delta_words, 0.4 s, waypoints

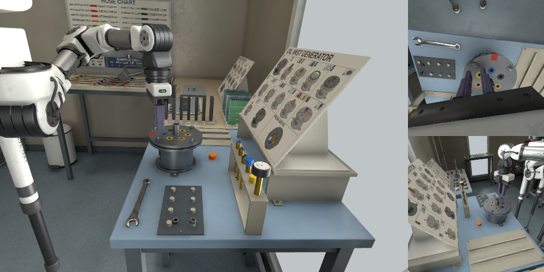R -115 236 610, 1 100 0, -37 1 93, 20. Camera 1237, 2 40 92, 100 -5 0

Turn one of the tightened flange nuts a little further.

R left 5 down 24 near 5 ccw 13
